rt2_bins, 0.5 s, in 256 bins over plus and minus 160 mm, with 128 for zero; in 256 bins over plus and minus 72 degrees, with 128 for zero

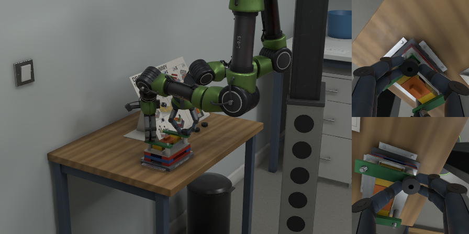R 317 -38 112, -4 -1 -100, -99 -11 5, 21, tips 0 -20 144, 12 17 145, -12 18 146. L 429 51 114, -3 3 -100, 41 -91 -4, 25, tips 0 22 145, 12 -19 147, -12 -20 147. Base. Camera -143 1820 848, 24 -91 -34, -97 -26 0

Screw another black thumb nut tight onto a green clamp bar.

0 128 127 128 128 128 43 246 128 129 129 128 128 128 128 127 127 127 128 128 128 128 43 244 128 120 124 128 135 126 128 138 126 128 128 128
